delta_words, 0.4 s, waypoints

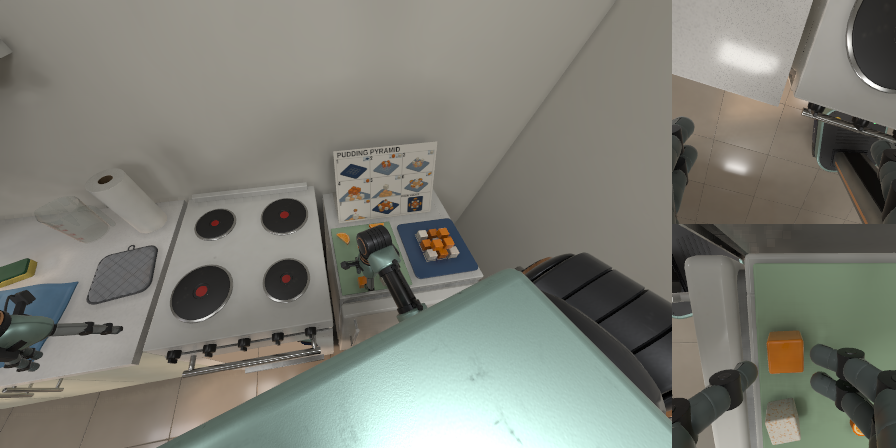R 98 722 303, 0 100 0, -20 0 98, 39, tips 0 -28 146, 12 27 147, -12 27 147. L -566 547 76, 0 100 0, 91 0 41, 126, tips 0 75 145, 12 -74 147, -12 -74 147. Base. Head -24 54. Camera 791, 0 81 59, 100 0 0

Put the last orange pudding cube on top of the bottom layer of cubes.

R down 27 near 1 close 1t500500500i500500500m500500500 L right 0 tipaway 0 B500500500
